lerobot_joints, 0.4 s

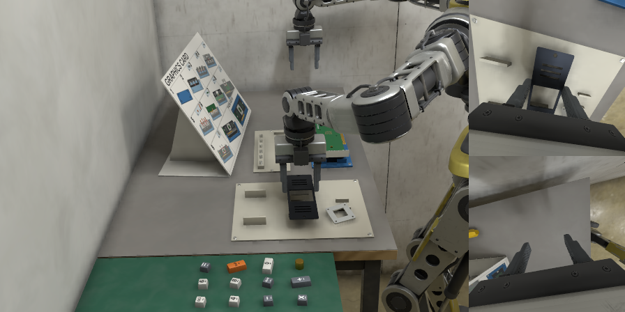R joints 94 32 -98 67 -85 85 -83, 560 -214 121, 0 0 -100, -88 -48 0, 67. L joints 61 88 -79 126 -102 76 -22, 307 358 44, 1 0 -100, -88 -48 0, 61. Torso joints 434. Base. Camera -186 1391 722, 48 -75 -46, -86 -51 -7
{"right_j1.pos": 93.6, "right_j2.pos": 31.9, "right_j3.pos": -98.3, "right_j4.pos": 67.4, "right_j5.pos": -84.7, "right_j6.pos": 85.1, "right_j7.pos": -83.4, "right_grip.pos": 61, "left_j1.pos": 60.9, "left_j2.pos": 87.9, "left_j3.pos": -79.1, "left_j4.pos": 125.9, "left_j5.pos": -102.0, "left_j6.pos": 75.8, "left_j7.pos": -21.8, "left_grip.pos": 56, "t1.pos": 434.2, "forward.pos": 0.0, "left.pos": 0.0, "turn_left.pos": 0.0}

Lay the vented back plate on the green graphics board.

{"right_j1.pos": 93.6, "right_j2.pos": 31.9, "right_j3.pos": -98.3, "right_j4.pos": 67.3, "right_j5.pos": -84.7, "right_j6.pos": 85.2, "right_j7.pos": -83.5, "right_grip.pos": 61, "left_j1.pos": 69.2, "left_j2.pos": 76.3, "left_j3.pos": -79.9, "left_j4.pos": 130.0, "left_j5.pos": -100.4, "left_j6.pos": 85.3, "left_j7.pos": -7.5, "left_grip.pos": 47, "t1.pos": 434.0, "forward.pos": -0.1, "left.pos": 0.0, "turn_left.pos": 0.0}
